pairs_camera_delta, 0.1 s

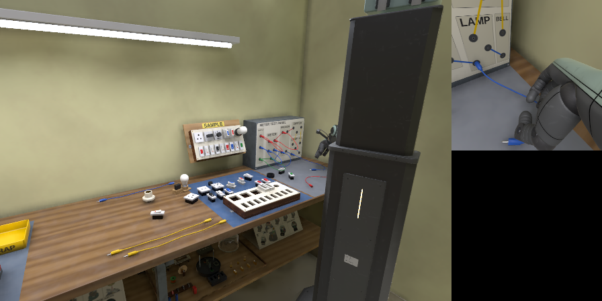R 592 45 1623, -40 83 38, 40 -21 89, 8, tips 22 37 129, 23 76 131, 8 52 89, -14 48 80. Base. Camera 551, 0 -96 -26

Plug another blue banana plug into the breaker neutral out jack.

position x=+19 y=+16 z=-23 rotation rx=+2.0 ry=-8.4 rz=-3.4 grip=+1 thumb thumb_x=+0 thumb_y=+0 thumb_z=+0 index index_x=+0 index_y=+0 index_z=+0 middle middle_x=+0 middle_y=+0 middle_z=+0 ring ring_x=+0 ring_y=+0 ring_z=+0 | base forward=+0 left=+0 turn_left=+0.0
